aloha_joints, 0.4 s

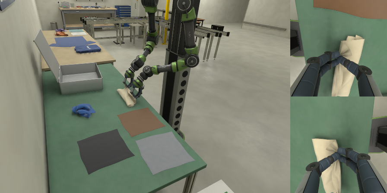R joints -39 -26 98 -48 -41 -111, 333 -106 55, 17 0 -99, -99 2 -17, 0, tips 0 -5 143, 12 6 145, -12 6 145. L joints -39 -23 96 -47 -40 -114, 348 88 55, 18 0 -98, 98 -2 18, 0, tips 0 5 142, 12 -6 144, -12 -5 144. Torso joints 816. Base. Camera 907 1238 817, -42 -75 -51, -88 47 4
[-0.686, -0.400, 1.675, -0.825, -0.696, -1.987, 0.00, 0.000, 0.005, 0.142, 0.012, -0.006, 0.144, -0.012, -0.005, 0.144, -0.676, -0.449, 1.708, -0.844, -0.712, -1.939, 0.00, 0.000, -0.005, 0.143, 0.012, 0.006, 0.145, -0.012, 0.006, 0.145, 0.816, 0.000, 0.000, 0.000]

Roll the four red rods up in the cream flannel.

[-0.689, -0.403, 1.672, -0.832, -0.695, -1.977, 0.00, 0.000, 0.000, 0.140, 0.012, -0.001, 0.142, -0.012, -0.001, 0.142, -0.682, -0.451, 1.704, -0.851, -0.713, -1.927, 0.00, 0.000, 0.001, 0.140, 0.012, 0.001, 0.142, -0.012, -0.001, 0.142, 0.816, 0.000, 0.000, 0.000]
